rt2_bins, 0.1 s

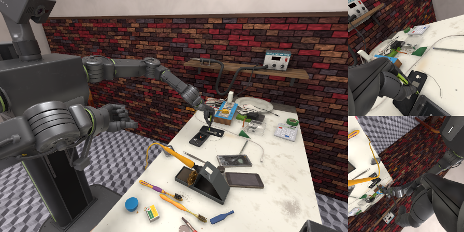R 485 -6 317, 60 76 -24, -79 54 -29, 16, tips 14 20 91, 14 59 92, 5 37 62, -8 34 56, -18 33 50. L 567 478 82, 19 -5 -98, -55 -83 -6, 0, tips 17 -29 104, 14 -45 106, 5 -38 53, -8 -34 48, -17 -32 45. Camera 762 -319 558, -40 78 -48, 89 46 0

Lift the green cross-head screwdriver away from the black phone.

0 128 128 128 128 128 128 206 128 128 128 128 128 128 128 128 128 128 128 128 128 128 128 128 128 128 128 129 94 255 128 128 128 128 128 128 128 128 128 128 128 128 128 128 128
